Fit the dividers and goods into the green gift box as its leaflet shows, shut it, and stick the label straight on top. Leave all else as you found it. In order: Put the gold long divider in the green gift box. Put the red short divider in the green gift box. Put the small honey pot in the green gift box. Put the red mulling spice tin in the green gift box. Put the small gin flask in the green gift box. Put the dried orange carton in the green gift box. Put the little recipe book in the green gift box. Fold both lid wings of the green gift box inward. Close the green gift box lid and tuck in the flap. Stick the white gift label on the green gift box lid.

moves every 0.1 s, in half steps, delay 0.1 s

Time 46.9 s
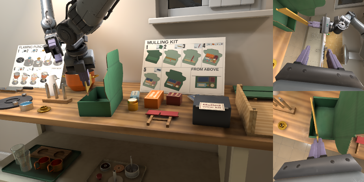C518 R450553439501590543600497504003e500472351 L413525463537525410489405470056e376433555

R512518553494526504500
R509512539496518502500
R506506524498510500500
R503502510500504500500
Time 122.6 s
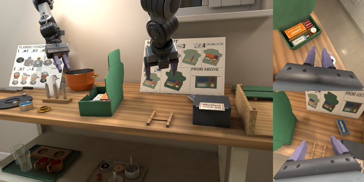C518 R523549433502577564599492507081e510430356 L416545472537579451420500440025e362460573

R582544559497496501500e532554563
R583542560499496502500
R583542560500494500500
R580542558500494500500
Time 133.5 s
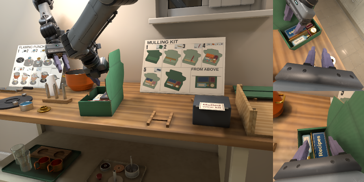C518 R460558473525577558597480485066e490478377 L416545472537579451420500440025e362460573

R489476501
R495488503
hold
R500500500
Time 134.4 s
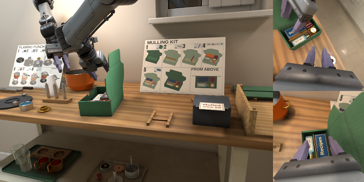C518 R458554472527577558596479483066e486478374 L415544471536579450419500441025e364460572

B466509450
B460510440
B455511433
B454512430
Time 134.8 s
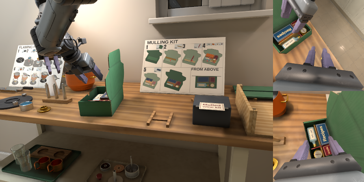C518 R446554454535577553593480468066e455478352 L404545461527579445411500455025e370460569

B454512431
B457511436
B463510444
B470508454
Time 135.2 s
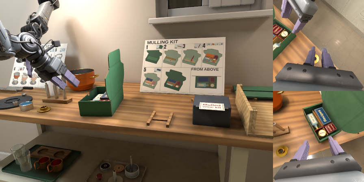C518 R427554436545577544584480450066e417478335 L387545451515579441403500474025e376460564

B479505468
B489502483
hold
hold
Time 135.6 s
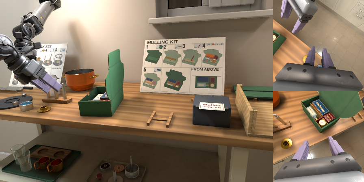C518 R418554430549577541579479443066e404478331 L380545448510579440402500483025e378460562

hold
hold
hold
R510496486496498503496 L512498512502502500505
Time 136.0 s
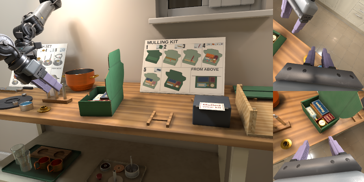C518 R419554430549577541580479443066e404478331 L380545448511579440402500482025e378460563

R522492470493494507500 L526498526504502501500
R538492456492490511500 L544498540506502501500
R545494447488486516500 L554500549506504501500
R553492448487484518500e562416456 L559502556508506501500
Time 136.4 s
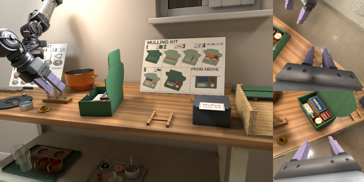C518 R426553421540583538585482450062e411466322 L389544457509581443401500485030e381454566

R560490453483484519496e573416475 L561502558508506501500
R565490458481482519500e574428497 L561502558508506501500
R570490467479482521496e571450516 L559502558510506502500
R577490476479482521500e563472531 L563502555510506502500
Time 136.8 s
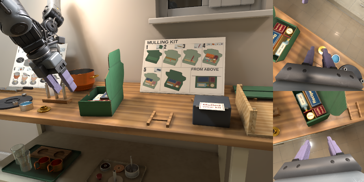C518 R440551413524592530592488464054e427452320 L402545469506585448401500489030e384445569

R584488494477482520496e569488555 L572502560512506500500
R588486509475480520500 L580502565514508500500
R582486522476482518496 L587502566514508500500
R569488526480486515500 L590504563514508502500
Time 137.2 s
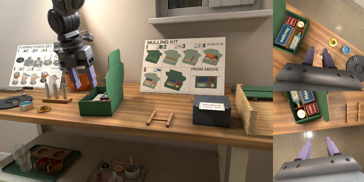C518 R458548414508598516598496478046e441450334 L420545483503590456400501494030e390438568

R548492523485490510496 L590504560516510502500
R535494517491494505500 L595502557518510499500e556474469
R518498510495496505496 L595502553518510499500
L595502555518510499500
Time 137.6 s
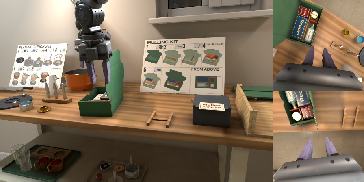C518 R466546417501600509599500484038e448450345 L440546496500595468400500502030e402433562

R500500500498500500496 L595502555518510499500
L595502553518510499500
R500500500500500500496 L597502538518510499500
L598502522518510499500
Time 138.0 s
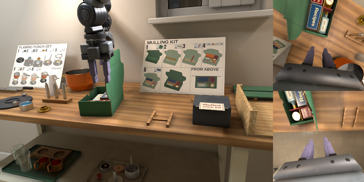C518 R466546418501600508599500484030e448450345 L461546507498598481400500510030e414431551

L589500501516508498500
L573500487512506498500
L552502484508506499500
L537502489506504497500
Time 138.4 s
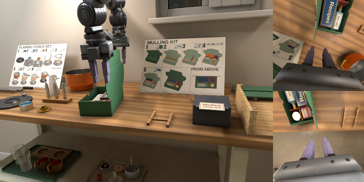C518 R466546417501600508599500484030e448450345 L478546506498599489401499515030e424432535

L519502495
L508500497502500500500
hold
hold
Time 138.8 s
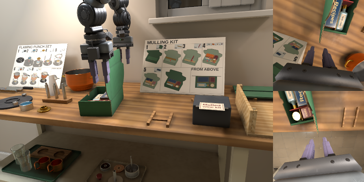C518 R466546417501600508599500484030e448450345 L481546505498600491401500516030e425432531

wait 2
L500502500
L500504500
L500504500
hold
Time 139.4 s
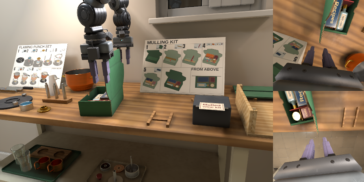C518 R466546417501600508599500484030e448450345 L481547505498600491401500516030e425433531

hold
R502500516500500500495 L498500486500500500495
R505500532 L494500471
R508500539 L492500461
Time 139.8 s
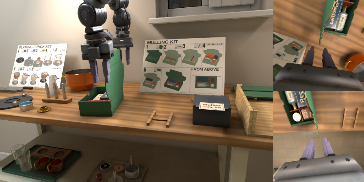C518 R467547421501600508599501484030e449451348 L480547502498600491401500516030e425433530

R508500541 L492500461
R506498538 L495500464
R504498530 L496500470
R502500516 L497500482
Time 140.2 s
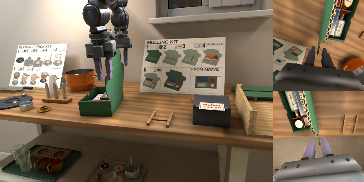C518 R468546429501600508599501484025e452452356 L479547494498600491401500516025e426433527

hold
hold
R500500500500500500495 L500500500500500500495
hold
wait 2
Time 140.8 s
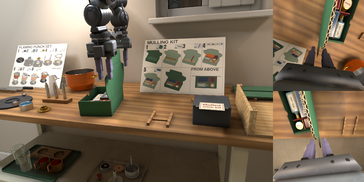C518 R468546430501600508599501484025e452452357 L479547494498600491401500516022e427433527

R500500498500500500495 L500500500500500500495
R500500498500500500495
R500500500500500500495 L500500500500500500496
R500500502500500500495
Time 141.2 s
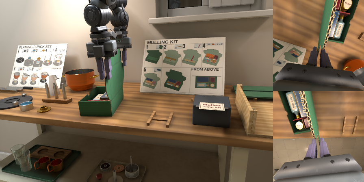C518 R468546429501600508599500484012e452452356 L479547494498600491401500516011e427433527

R500500500500500500497 L500500500500500500497
R500500500500500500497
L500500500500500500497
R500500500500500500497
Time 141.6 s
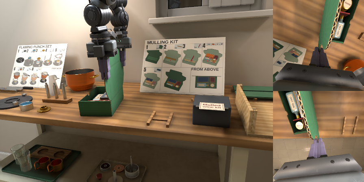C518 R468546429501600508599500484004e452452357 L479547494498600491401500516003e427433527

hold
hold
R498500500500506500500 L498500500500492500500
R496500501500516500500 L496500501500482500505
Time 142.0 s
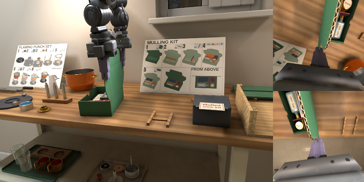C518 R468546430501600508599500483002e452452356 L479547494498600491401500515002e426433527

R492500501500526500505 L492500501500474500500
R490500503500534500500 L490500501500466500500
R489500506500542500500 L488500500500458500500
R487500506500548500500 L486500498500452500500
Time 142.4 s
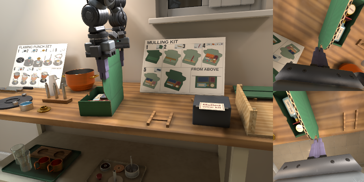C518 R466546430503600508593500462002e450454356 L477547494501600491400500493002e424435532

R487500508500552500500 L485500496500448500500
R489500510500554500500 L485500496500446502500
R490500512500554500500 L485500494500446502500
R490500512500554500500 L487500492500446500500
